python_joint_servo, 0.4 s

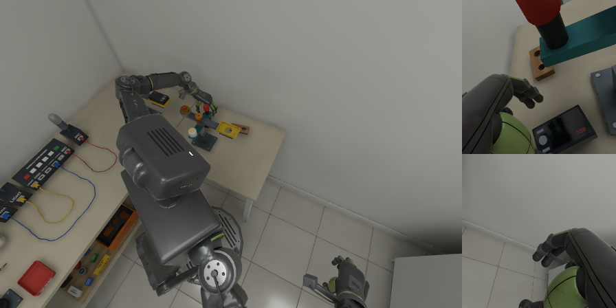R joints 105 112 -80 129 99 -75 4, 301 -410 303, 0 0 -100, 97 26 0, 53, tips 15 13 124, 24 81 125, 6 81 125, -10 40 66, -21 39 60. L joints 69 89 -94 80 137 -54 -72, 374 498 83, -9 -12 -99, -75 67 -1, 72, tips 15 -4 124, 23 -90 126, 6 -90 125, -10 -40 66, -21 -39 60. Torso joints 450. Base. Camera 68 -233 1017, 26 40 -88, 83 -55 -1
right.servo_j([1.827, 1.955, -1.394, 2.256, 1.723, -1.306, 0.064])
right.gripper.move(0.053)
right.move_thumb(0.015, 0.013, 0.124)
right.move_index(0.024, 0.081, 0.125)
right.move_middle(0.006, 0.081, 0.125)
right.move_ring(-0.010, 0.040, 0.066)
right.move_little(-0.021, 0.039, 0.060)
left.servo_j([1.200, 1.545, -1.645, 1.389, 2.397, -0.939, -1.251])
left.gripper.move(0.072)
left.move_thumb(0.015, -0.004, 0.124)
left.move_index(0.023, -0.090, 0.126)
left.move_middle(0.006, -0.090, 0.125)
left.move_ring(-0.010, -0.040, 0.066)
left.move_little(-0.021, -0.039, 0.060)
torso.move(0.450)
base.move(0.000, 0.000, 0.000)

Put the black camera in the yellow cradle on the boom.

right.servo_j([1.827, 1.964, -1.419, 2.263, 1.709, -1.286, 0.059])
right.gripper.move(0.054)
right.move_ring(-0.010, 0.041, 0.066)
right.move_little(-0.021, 0.039, 0.059)
left.servo_j([1.139, 1.519, -1.664, 1.356, 2.454, -0.877, -1.317])
left.gripper.move(0.062)
left.move_thumb(0.015, -0.009, 0.124)
left.move_index(0.023, -0.086, 0.126)
left.move_middle(0.006, -0.085, 0.125)
left.move_little(-0.021, -0.039, 0.059)
torso.move(0.457)
